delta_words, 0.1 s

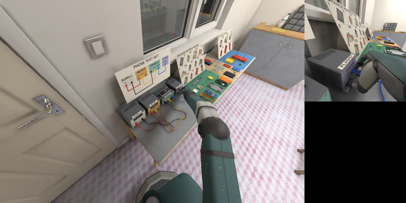R 254 673 649, -39 76 52, 70 -12 71, 6, tips 17 32 106, 18 61 108, 6 45 62. Base. Head 64 52. Camera 696, 0 79 61, 100 0 0

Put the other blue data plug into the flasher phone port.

R left 1 down 1 away 1 tipaway 0 open 8t500492501i499507500m500500502 B500500500
